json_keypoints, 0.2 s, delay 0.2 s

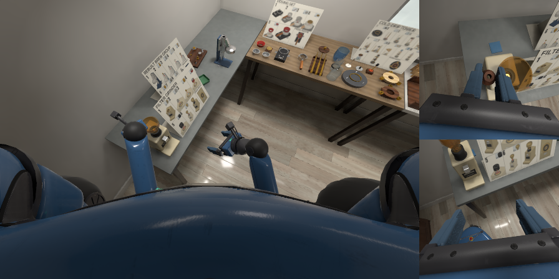R 380 -34 342, 43 56 -70, 78 -63 -2, 94. L 441 362 345, 47 45 -76, 69 -72 0, 26. Base. Camera 90 1 988, 42 0 -91, 1 -100 0
{"right": {"points": [327.6, -102.1, 426.5, 335.4, 1.5, 343.6, 423.9, -70.3, 340.8]}, "left": {"points": [384.5, 308.4, 436.5, 456.7, 345.2, 345.0, 424.9, 378.6, 345.0]}, "base": [0.0, 0.0, 0.000]}

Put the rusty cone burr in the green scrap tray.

{"right": {"points": [328.0, -102.3, 426.4, 335.8, 1.3, 343.5, 424.4, -70.5, 340.6]}, "left": {"points": [384.9, 308.1, 436.6, 455.4, 346.7, 345.1, 426.8, 376.6, 345.0]}, "base": [39.9, -32.9, 0.023]}
